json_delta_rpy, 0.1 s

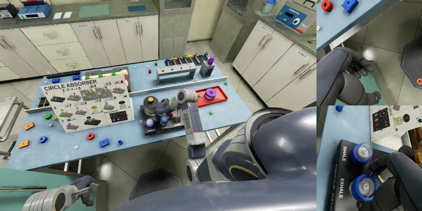R 411 -161 91, -5 -9 -100, 53 84 -10, 48, tips 16 15 124, 24 78 125, 6 78 125, -10 43 56, -22 42 51. L 157 252 93, -47 0 -88, -88 0 47, 40, tips 15 -19 124, 21 -75 125, 4 -74 126, -12 -75 122, -27 -77 109. Base. Head -18 56. Camera 98 -22 738, 53 -17 -83, -31 -95 0

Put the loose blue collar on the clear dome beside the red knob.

{"right": {"position": {"x": 0.1, "y": 0.2, "z": -1.1}, "rotation": {"roll": 0.5, "pitch": -0.2, "yaw": 0.0}, "grip": 0.35}}
